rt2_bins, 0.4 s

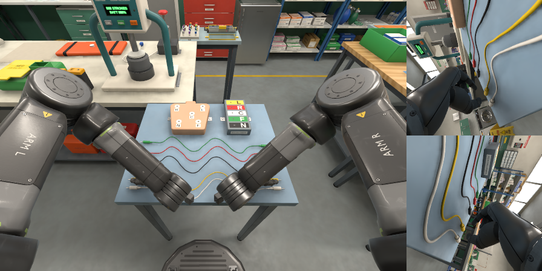R 338 -235 36, -2 -84 -54, 100 -2 0, 11, tips 15 28 125, 16 65 125, 6 44 75, -10 40 66, -21 39 59. L 341 228 37, 0 84 -54, -100 1 0, 11, tips 15 -29 124, 15 -65 126, 6 -44 74, -10 -40 66, -21 -39 59. Base. Head 0 49. Camera 74 0 557, 65 0 -76, 0 -100 0

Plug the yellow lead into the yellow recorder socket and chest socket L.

0 129 127 110 128 128 130 224 128 128 128 128 128 128 128 128 128 128 128 128 128 128 128 130 128 111 128 128 128 226 128 128 128 128 128 128 128 128 128 128 128 128 128 128 128 128 128 128 128 128
